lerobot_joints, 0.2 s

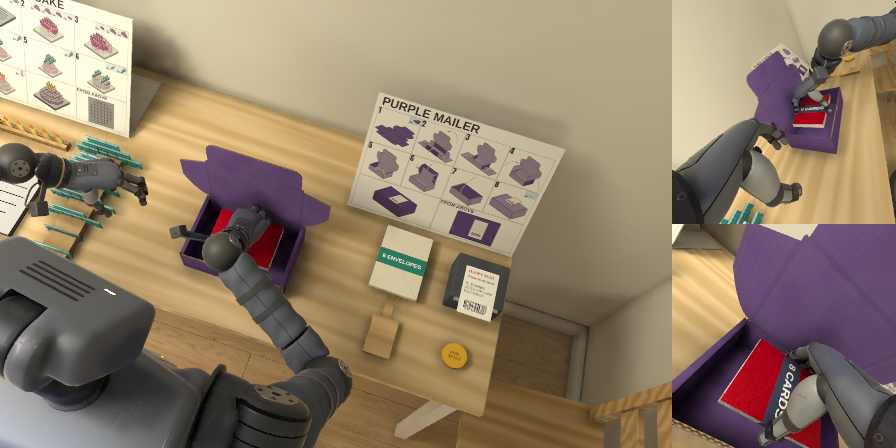R joints 25 13 -56 107 -5 -87 57, 480 -5 71, 6 0 -100, 100 2 6, 96, tips 14 -15 122, 21 106 124, 4 103 126, -12 103 122, -28 98 105. L joints 102 79 -128 121 -68 21 150, 420 226 177, 0 -27 -96, -64 74 -21, 60, tips 15 -9 124, 23 -84 125, 6 -84 125, -10 -40 66, -21 -39 60. Torso joints 785. Base. Camera -7 -277 1265, 44 6 -89, 31 -95 9
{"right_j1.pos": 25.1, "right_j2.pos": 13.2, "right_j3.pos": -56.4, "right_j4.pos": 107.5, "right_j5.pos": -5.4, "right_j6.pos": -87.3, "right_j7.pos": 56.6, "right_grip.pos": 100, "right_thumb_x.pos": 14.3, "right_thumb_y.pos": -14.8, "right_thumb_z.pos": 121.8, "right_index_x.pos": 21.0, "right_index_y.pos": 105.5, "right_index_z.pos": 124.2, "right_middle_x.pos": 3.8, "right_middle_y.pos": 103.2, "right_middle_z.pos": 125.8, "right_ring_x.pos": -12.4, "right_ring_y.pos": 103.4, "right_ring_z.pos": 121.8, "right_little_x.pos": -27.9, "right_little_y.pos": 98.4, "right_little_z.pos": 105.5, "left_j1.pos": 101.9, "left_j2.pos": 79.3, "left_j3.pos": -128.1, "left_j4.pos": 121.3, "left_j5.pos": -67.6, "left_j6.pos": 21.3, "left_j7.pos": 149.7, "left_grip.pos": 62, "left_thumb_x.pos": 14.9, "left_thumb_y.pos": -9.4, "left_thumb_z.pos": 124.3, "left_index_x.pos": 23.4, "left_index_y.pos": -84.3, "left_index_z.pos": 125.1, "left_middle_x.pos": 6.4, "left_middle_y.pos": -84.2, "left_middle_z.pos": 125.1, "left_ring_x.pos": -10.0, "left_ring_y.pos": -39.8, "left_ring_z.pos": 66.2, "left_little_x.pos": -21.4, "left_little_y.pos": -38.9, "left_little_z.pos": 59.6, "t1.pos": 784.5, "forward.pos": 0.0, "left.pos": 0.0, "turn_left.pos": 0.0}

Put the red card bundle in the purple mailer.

{"right_j1.pos": 24.0, "right_j2.pos": 14.1, "right_j3.pos": -57.9, "right_j4.pos": 104.9, "right_j5.pos": -6.5, "right_j6.pos": -83.7, "right_j7.pos": 58.7, "right_grip.pos": 93, "right_thumb_x.pos": 13.9, "right_thumb_y.pos": 2.5, "right_thumb_z.pos": 125.9, "right_index_x.pos": 20.3, "right_index_y.pos": 95.4, "right_index_z.pos": 127.0, "right_middle_x.pos": 4.0, "right_middle_y.pos": 97.1, "right_middle_z.pos": 126.4, "right_ring_x.pos": -12.2, "right_ring_y.pos": 100.3, "right_ring_z.pos": 122.4, "right_little_x.pos": -28.1, "right_little_y.pos": 99.6, "right_little_z.pos": 105.3, "left_j1.pos": 101.9, "left_j2.pos": 79.3, "left_j3.pos": -128.1, "left_j4.pos": 121.3, "left_j5.pos": -67.7, "left_j6.pos": 21.3, "left_j7.pos": 149.7, "left_grip.pos": 63, "left_thumb_x.pos": 15.0, "left_thumb_y.pos": -9.2, "left_thumb_z.pos": 124.2, "left_index_x.pos": 23.4, "left_index_y.pos": -84.5, "left_index_z.pos": 125.1, "left_middle_x.pos": 6.4, "left_middle_y.pos": -84.4, "left_middle_z.pos": 125.1, "left_ring_x.pos": -10.0, "left_ring_y.pos": -39.8, "left_ring_z.pos": 66.2, "left_little_x.pos": -21.3, "left_little_y.pos": -39.1, "left_little_z.pos": 59.7, "t1.pos": 784.6, "forward.pos": -0.2, "left.pos": 0.0, "turn_left.pos": 0.0}
